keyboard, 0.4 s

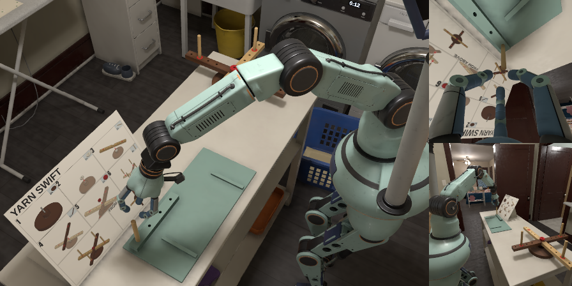R -208 999 638, -34 93 -12, -16 -18 -97, 32, tips 0 -24 146, 21 12 146, -21 12 146. Base. Camera 1182, 0 76 65, 100 0 0

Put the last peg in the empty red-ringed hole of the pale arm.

> a8 f10 s10 q1
